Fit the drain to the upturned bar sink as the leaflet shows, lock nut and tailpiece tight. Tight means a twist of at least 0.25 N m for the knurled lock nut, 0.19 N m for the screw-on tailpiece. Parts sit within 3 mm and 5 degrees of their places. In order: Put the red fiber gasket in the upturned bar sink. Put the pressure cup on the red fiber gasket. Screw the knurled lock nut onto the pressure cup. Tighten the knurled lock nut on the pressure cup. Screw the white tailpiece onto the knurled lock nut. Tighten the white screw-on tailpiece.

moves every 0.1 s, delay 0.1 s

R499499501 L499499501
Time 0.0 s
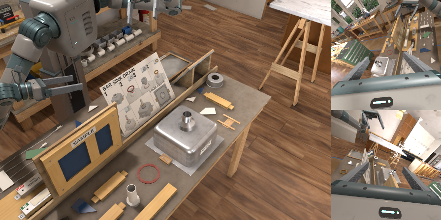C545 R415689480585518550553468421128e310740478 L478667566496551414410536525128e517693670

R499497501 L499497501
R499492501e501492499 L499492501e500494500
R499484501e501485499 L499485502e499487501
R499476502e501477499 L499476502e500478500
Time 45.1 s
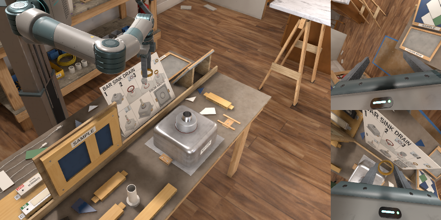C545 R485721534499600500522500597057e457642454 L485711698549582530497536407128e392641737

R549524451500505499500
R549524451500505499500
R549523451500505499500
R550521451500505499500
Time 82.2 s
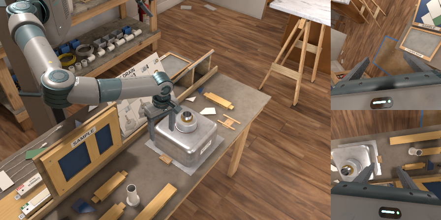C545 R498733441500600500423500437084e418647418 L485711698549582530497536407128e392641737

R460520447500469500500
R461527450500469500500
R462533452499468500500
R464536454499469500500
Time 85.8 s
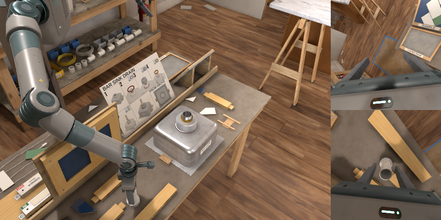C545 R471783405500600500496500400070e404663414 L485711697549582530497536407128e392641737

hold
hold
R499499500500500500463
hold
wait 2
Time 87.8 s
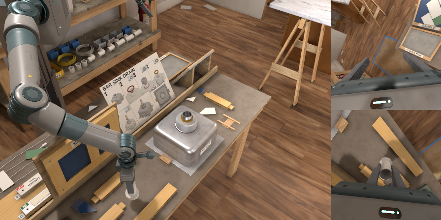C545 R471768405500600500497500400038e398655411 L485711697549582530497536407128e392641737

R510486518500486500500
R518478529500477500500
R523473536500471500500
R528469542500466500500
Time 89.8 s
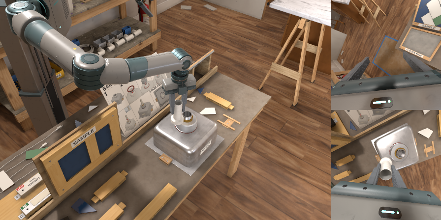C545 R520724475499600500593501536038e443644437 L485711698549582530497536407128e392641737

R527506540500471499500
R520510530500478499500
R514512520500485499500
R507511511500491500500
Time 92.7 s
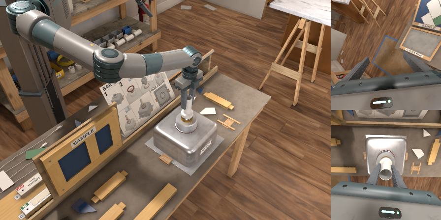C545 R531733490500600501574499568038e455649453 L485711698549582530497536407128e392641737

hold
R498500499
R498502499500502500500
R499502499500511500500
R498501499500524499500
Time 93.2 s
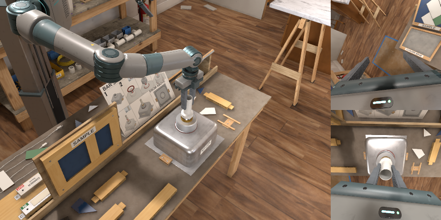C545 R531733491500600500575500567038e455649453 L485711698549582530497536407128e392641737

R498501499500543500500
R498501499500558500500
R498502499500567499500
R498502499500571499500e503500503
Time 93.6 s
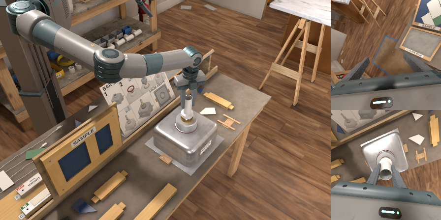C545 R531733491500600500597500524038e455650453 L485711698549582530497536407128e392641737

R498502498500573500500
R498502498500574500500
R497502498500574500500
R497502498499574500500
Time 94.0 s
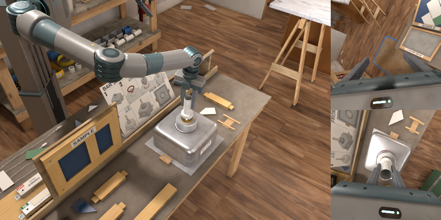C545 R532733491500600500584500446038e456649454 L485711698549582530497536407128e392641737

R497502498499574500500
R496502498499574500500
R496502498499574500500
R496502498499574500500
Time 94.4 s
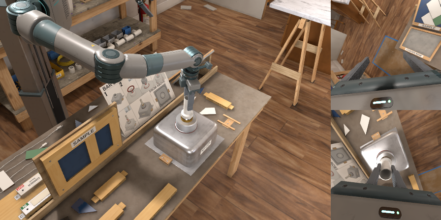C545 R532733490500600500516500401038e456650454 L485711698549582530497536407128e392641737

R496502498499574500500
R495502499500574500500
R495502499500574500500
R495502499500573501500e503501504
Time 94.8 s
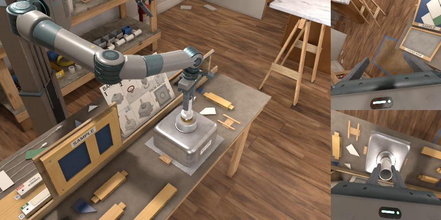C545 R532733490500600500437500422038e455651453 L485711698549582530497536407128e392641737

R495502500500573501500
R496501500500574501500
R496502500500574501500
R496502500500572500500
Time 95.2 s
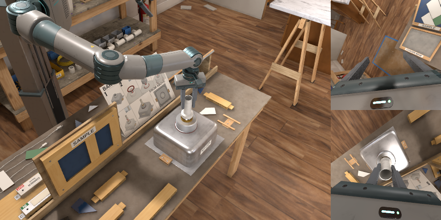C545 R531734490500600500400500504038e455651453 L485711698549582530497536407128e392641737

R496502500500562500500
R496501500500549500500
R497501500500531500500
hold
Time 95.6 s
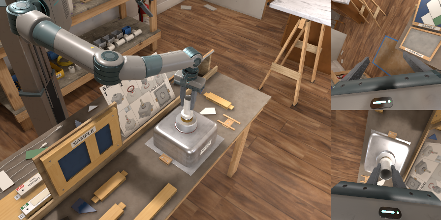C545 R531734490500600500418500557038e455652453 L485711698549582530497536407128e392641737

hold
hold
hold
hold
R497501500500490500531
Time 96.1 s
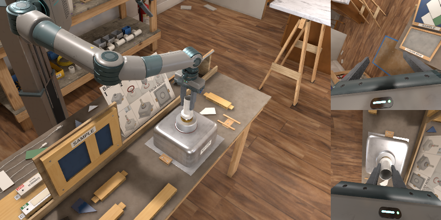C545 R531734490500600500423500564038e455652453 L485711698549582530497536407128e392641737

R497502500500477500500
R498501500500459500500
R499500499500445500500
R499501499500436500500
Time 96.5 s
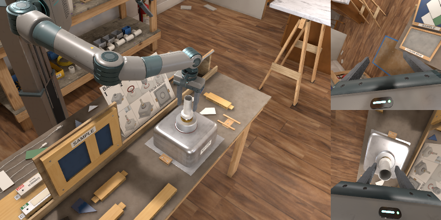C545 R531734490500600500411500546069e455652453 L485711698549582530497536407128e392641737

R499503499500432500500
R499505499500430500500
R499506499500430500500
R499506499500430500500
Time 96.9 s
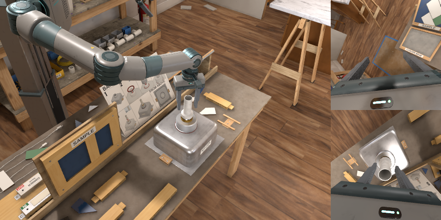C545 R531735490500600500404500473069e455652453 L485711698549582530497536407128e392641737

R499506499500430500500
R499506499500430500500
R499506500500430500500
R499506500500431500500
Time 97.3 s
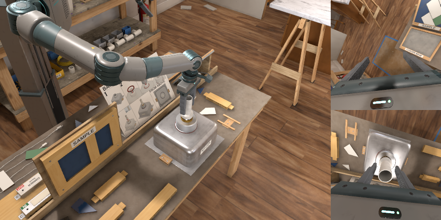C545 R531738490500600499453499412069e455653454 L485711698549582530497536407128e392641737

R499506500500431500500e502501504
R499506499500430500500e504500505
R499506499500430500500
R499506499500430500500
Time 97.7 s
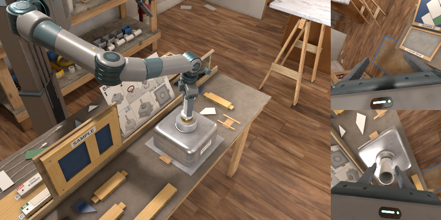C545 R531740490500600499530499404069e456653454 L485711698549582530497536407128e392641737

R499506499500430500500
R499506499500430500500
R499506500500430500500
R499506500500431500500
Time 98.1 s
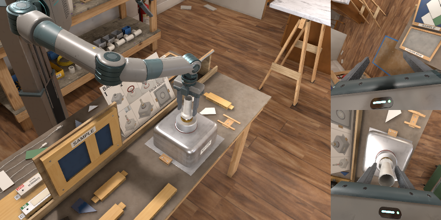C545 R531742490501600499589499455069e456654455 L485711698549582530497536407128e392641737

R499506500500431500500
R498506499500430501500
R498506499500430501500
R498506499500430500500
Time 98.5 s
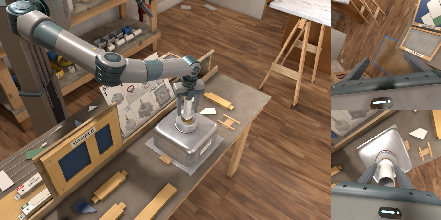C545 R531744490501600500595499532069e456655455 L485711698549582530497536407128e392641737

R499506500500430500500
R499504499500430500500
R499502500500432500500
R499500499500442500500
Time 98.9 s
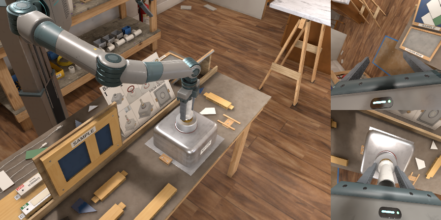C545 R531747490500600500543500590069e456656456 L485711698549582530497536407128e392641737

R499499499500454500500
R499499499500471500500
hold
hold
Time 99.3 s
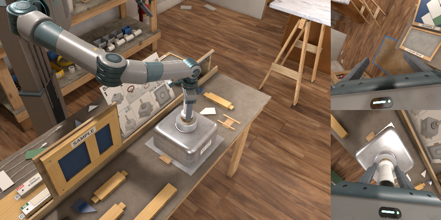C545 R531747490500600500487500599069e456656456 L485711698549582530497536407128e392641737

hold
hold
hold
R498499499500511500460
R498499499500524500460
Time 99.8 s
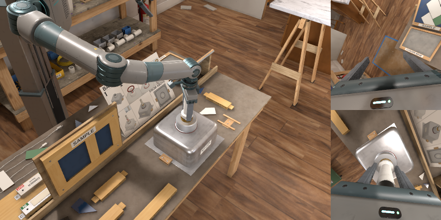C545 R531747490500600500483500599068e456656456 L485711698549582530497536407128e392641737

R498499500501541500460
R498499500501555500490e503498503
R499499500500564500490
R499499500500568500490
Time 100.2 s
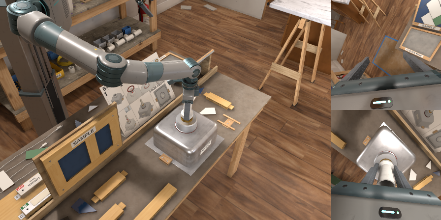C545 R531747490500600500530500595056e456655456 L485711698549582530497536407128e392641737

R499499499500569499500
R498499499500569499500
R498499499500569499500
R498499499500569499500
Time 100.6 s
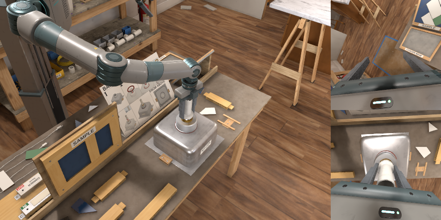C545 R531747490500600500584500555056e456656456 L485711698549582530497536407128e392641737

R498499499500569499500
R498499499500570499500
R498499499500570499500
R498499499500570499500
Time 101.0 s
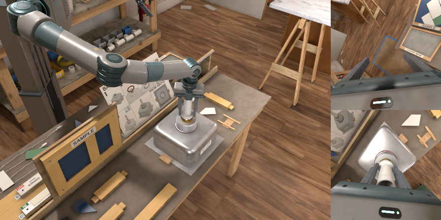C545 R531747490500600500598500479056e456656456 L485711698549582530497536407128e392641737

R498499499500569499500
R497499499500569499500
R497499499500569499500
R497499499499570500500
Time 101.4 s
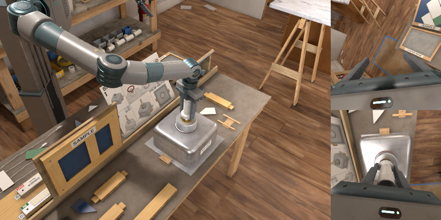C545 R532747490500600500554500416056e456657456 L485711698549582530497536407128e392641737

R497499499499570500500
R497499499499570500500
R497499499499569500500e503500505
R497499500500569500500
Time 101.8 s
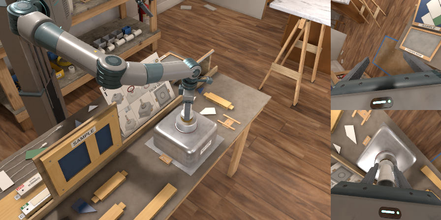C545 R532747490500600500477500403056e455658456 L485711698549582530497536407128e392641737

R497499500500569501500
R497499500500569501500
R497499500500569501500
R497499500500570501500
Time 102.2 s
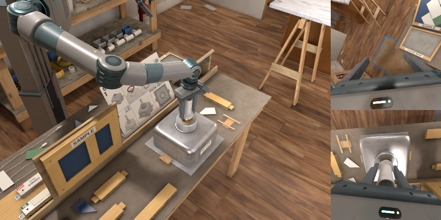C545 R532747490500600500415500448056e455658456 L485711698549582530497536407128e392641737

R497499500500570501500
R497499500500568501500
R497499500500558500500
R498499500500546500500
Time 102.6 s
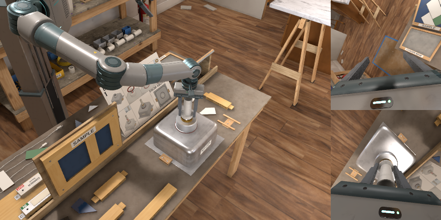C545 R531747490500600500403500524056e455660456 L485711698549582530497536407128e392641737

R498499500500529500500
hold
hold
hold
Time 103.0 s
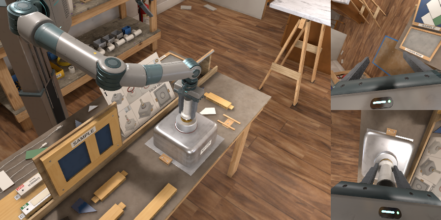C545 R531747490500600500420500561056e455660456 L485711698549582530497536407128e392641737

hold
hold
R498499500501489500513
R498499500500476500500
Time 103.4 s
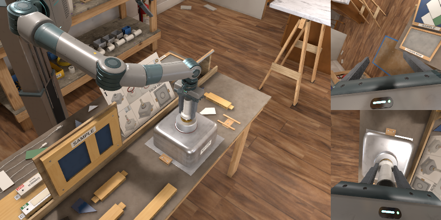C545 R531747490500600500421500561057e455660456 L485711698549582530497536407128e392641737

R498499500500458500500
R499499499500445500500
R499499499500436500500
R499499499500433500500
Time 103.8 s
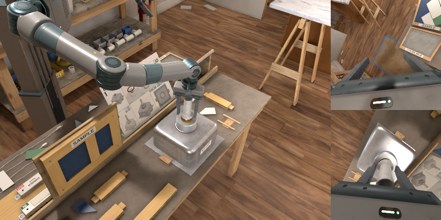C545 R531747490500600500400500509069e455660456 L485711698549582530497536407128e392641737

R499499499500432500500
R499499499500431500500e504495504
R499499499500431500500
R499499499500431500500
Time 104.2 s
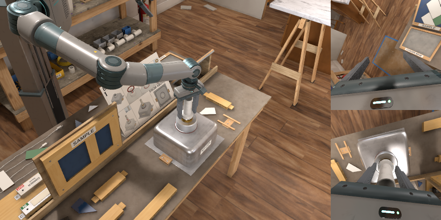C545 R531747490500600500417499444069e456659456 L485711698549582530497536407128e392641737

R499499499500431500500
R498499499500431500500
R498499499500431500500
R498499499500431500500
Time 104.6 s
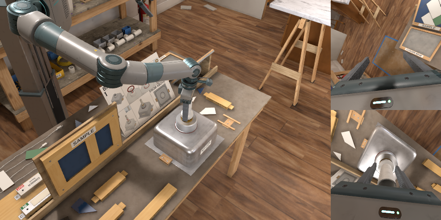C545 R531747490500600499491499400069e456658456 L485711698549582530497536407128e392641737

R499499499500431500500
R499499499500431500500
R499499499500431500500
R499499499500431500500
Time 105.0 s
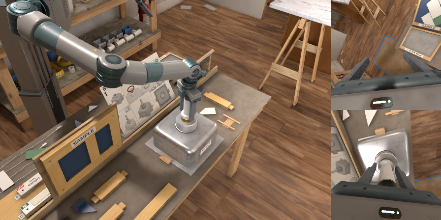C545 R531747490501600499565499424069e456657456 L485711698549582530497536407128e392641737

R499499500500431501500
R499499500500431501500
R498499500500431500500
R498499499501431500500
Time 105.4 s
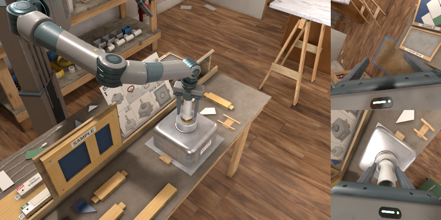C545 R531747490500600499598500482069e456657456 L485711698549582530497536407128e392641737

R498499499500431500500
R499499499500431500500
R499499499500430500500
R499499499500430500500
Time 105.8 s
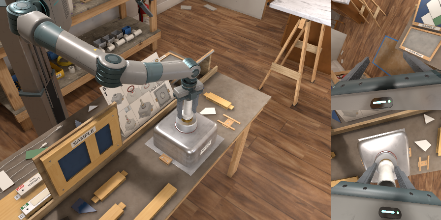C545 R531747490501600500582499557069e456657456 L485711698549582530497536407128e392641737

R499499499500431500500
R499499499500433500500
R499499499500442500500
R498499500500454500500
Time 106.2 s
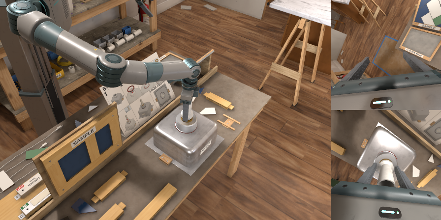C545 R531747490500600501518499598069e456656456 L485711698549582530497536407128e392641737

R498499500500471500500
hold
R499499499
hold
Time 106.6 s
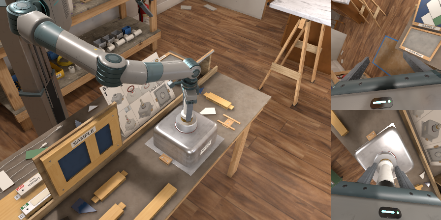C545 R531747490500600500485500599069e456656456 L485711698549582530497536407128e392641737

hold
hold
R499499499500511500460
R499500499500524500460e503498504
R498500500500541500460
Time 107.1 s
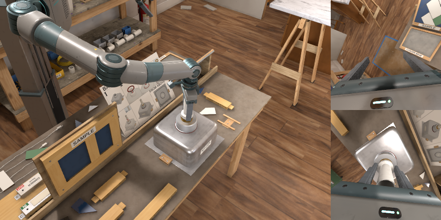C545 R531747490500600500487500599056e456656456 L485711698549582530497536407128e392641737

R498500500500555500490
R498500500500564500490
R498500499500568500490
R498500499500569500500
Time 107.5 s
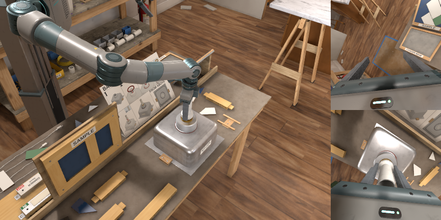C545 R531747490500600500541500591056e456656456 L485711698549582530497536407128e392641737

R498500499500569500500
R498500499500569500500
R498500499500570500500
R498500499500570500500
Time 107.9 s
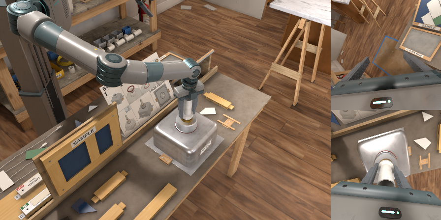C545 R531747490500600500593500536056e456656456 L485711698549582530497536407128e392641737

R498500499500570500500
R498500499500569500500
R498500499500569500500
R498500499500569500500
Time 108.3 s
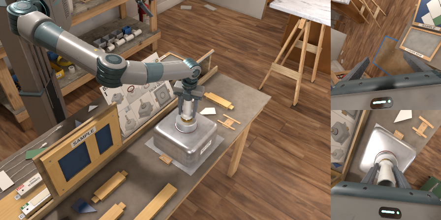C545 R531747490500600500586500449056e456657456 L485711698549582530497536407128e392641737

R497500499500570500500e503500504
R497500499500570500500
R497500499500570500500
R497500499500569500500
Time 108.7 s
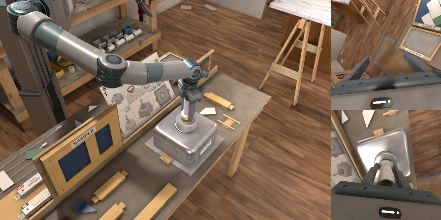C545 R532748490500600500534500406056e456657456 L485711698549582530497536407128e392641737

R497500499500569500500
R497500500500569500500
R497500500500570500500
R497500500500570500500
